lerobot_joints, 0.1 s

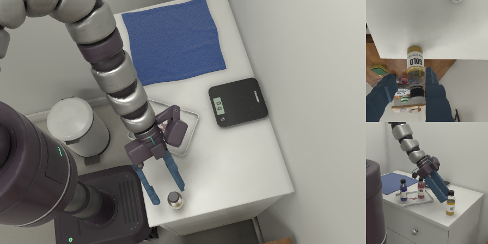R joints -6 17 -18 33 98 -6 10, 462 -150 97, 21 -64 -74, 95 31 0, 62. Torso joints 442. Camera 500 -338 1041, 2 37 -93, 97 -22 -7
{"j1.pos": -6.3, "j2.pos": 17.4, "j3.pos": -18.2, "j4.pos": 33.0, "j5.pos": 98.2, "j6.pos": -6.4, "j7.pos": 9.5, "grip.pos": 53, "t1.pos": 442.5}

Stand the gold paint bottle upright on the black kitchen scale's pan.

{"j1.pos": -0.2, "j2.pos": 18.8, "j3.pos": -24.6, "j4.pos": 32.3, "j5.pos": 95.3, "j6.pos": -4.5, "j7.pos": 18.7, "grip.pos": 53, "t1.pos": 442.5}
